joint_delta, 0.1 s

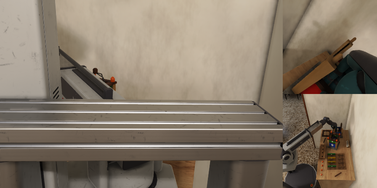R joints -32 97 163 -20 -63 31, 710 355 1078, 4 -2 -100, 100 7 4, 11, tips 15 32 122, 21 60 122, 4 56 123, -12 52 120, -28 54 107. Torso joints 693. Base. Camera -527 5 1492, 94 -6 -33, -5 -100 3

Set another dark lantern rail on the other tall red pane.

R500500500500500500505t500497500i500506501m500503500r500503500l500504501 B500500500
